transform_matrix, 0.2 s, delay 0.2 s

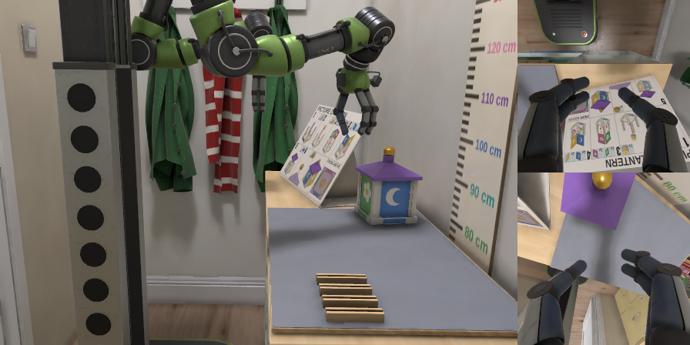R 505 -25 254, 7 -12 -99, 53 -84 14, 49, tips 0 -34 145, 12 33 147, -12 33 146. L 273 304 280, 1 0 -100, 9 100 0, 41, tips 0 30 145, 12 -28 147, -12 -28 146. Base. Camera 277 -1116 395, 0 97 -23, 100 1 1
right matrix: 0.847 0.526 0.073 0.505 0.532 -0.838 -0.121 -0.025 -0.002 0.142 -0.990 0.254; gripper: 0.049; thumb: 0.000 -0.034 0.145; index: 0.012 0.033 0.147; middle: -0.012 0.033 0.146
left matrix: -0.996 0.093 0.007 0.273 0.093 0.996 0.000 0.304 -0.007 0.001 -1.000 0.280; gripper: 0.041; thumb: 0.000 0.030 0.145; index: 0.012 -0.028 0.147; middle: -0.012 -0.028 0.146
base: 0.000 0.000 0.000

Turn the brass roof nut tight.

done
